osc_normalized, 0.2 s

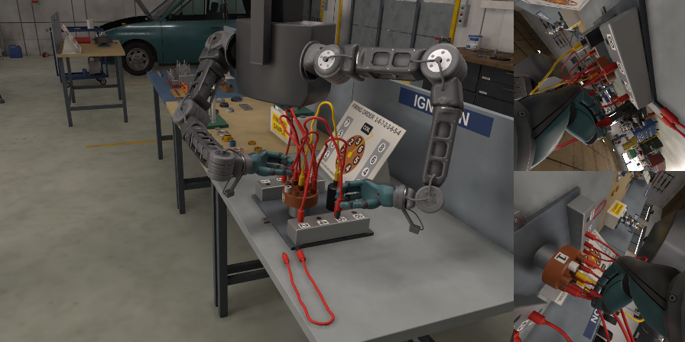R 243 243 984, -59 79 -16, -80 -60 -3, 10, tips 16 36 124, 21 61 126, 4 61 125, -12 55 122. L 277 455 964, 83 -55 -12, 55 83 0, 9, tips 16 -36 123, 22 -60 125, 4 -60 124, -13 -58 122. Base. Camera 1226 975 1500, -69 -61 -39, -66 75 2

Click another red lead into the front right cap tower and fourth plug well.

[0.003, 0.000, 0.032, 0.000, 0.000, 0.000, 1.00, 0.000, 0.000, 0.000, 0.000, 0.000, 0.000, 0.000, 0.000, 0.000, 0.000, 0.000, 0.000, 0.002, -0.007, 0.035, -0.018, -0.016, -0.004, 1.00, 0.000, 0.000, 0.000, 0.000, 0.000, 0.000, 0.000, 0.000, 0.000, 0.000, 0.000, 0.000, 0.000, 0.000, 0.000]
